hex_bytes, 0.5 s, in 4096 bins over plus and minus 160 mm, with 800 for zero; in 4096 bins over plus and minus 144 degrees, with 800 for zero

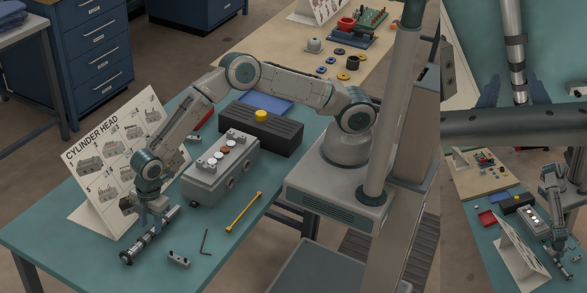R -202 1106 1045, -3 100 -5, 84 0 -55, 42. Camera 1144, 0 61 79, 100 0 0

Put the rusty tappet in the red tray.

AA08425297FF80A7FA9F0
